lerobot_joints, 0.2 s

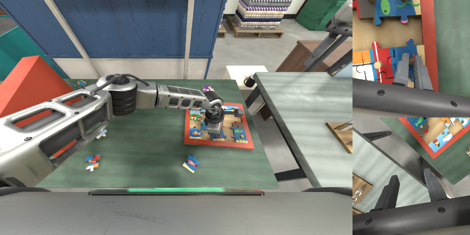R joints 125 71 -110 96 -78 102 -120, 410 -401 346, -1 0 -100, 58 81 0, 44. L joints 69 -12 -106 64 -89 52 -39, 346 -200 36, -16 -38 -91, -93 38 0, 10. Torso joints 478. Base. Head 0 57. Camera 110 0 538, 55 0 -84, 0 -100 0
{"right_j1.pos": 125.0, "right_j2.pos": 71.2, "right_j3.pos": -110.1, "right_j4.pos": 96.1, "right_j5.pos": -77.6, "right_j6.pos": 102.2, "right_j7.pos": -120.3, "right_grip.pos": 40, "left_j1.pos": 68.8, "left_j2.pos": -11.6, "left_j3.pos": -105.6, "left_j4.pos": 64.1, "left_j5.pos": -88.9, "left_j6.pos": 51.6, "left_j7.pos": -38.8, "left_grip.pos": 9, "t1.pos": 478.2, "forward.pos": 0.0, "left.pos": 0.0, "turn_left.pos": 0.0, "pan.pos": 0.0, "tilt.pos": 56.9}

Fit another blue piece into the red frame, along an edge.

{"right_j1.pos": 124.9, "right_j2.pos": 71.2, "right_j3.pos": -110.2, "right_j4.pos": 96.0, "right_j5.pos": -77.6, "right_j6.pos": 102.2, "right_j7.pos": -120.3, "right_grip.pos": 40, "left_j1.pos": 68.3, "left_j2.pos": -11.8, "left_j3.pos": -105.8, "left_j4.pos": 63.3, "left_j5.pos": -88.9, "left_j6.pos": 51.4, "left_j7.pos": -39.4, "left_grip.pos": 0, "t1.pos": 478.2, "forward.pos": 0.0, "left.pos": 0.0, "turn_left.pos": 0.0, "pan.pos": 0.1, "tilt.pos": 56.9}
